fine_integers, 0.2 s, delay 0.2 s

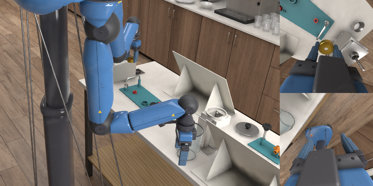R 390 -214 193, 0 0 -100, 0 -100 0, 94. L 198 656 195, 0 0 -100, -83 56 0, 48. Base. Camera 151 -1296 1067, 5 87 -49, 100 -2 6
38975,-21421,19284,-31396,-43,-45,9400,19849,65568,19529,-14792,27683,-55,4755,0,0,0

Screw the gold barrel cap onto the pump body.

38973,-21405,19287,-31402,-44,-44,9400,14036,71588,23990,-17269,26251,48,3760,10,-4,-2
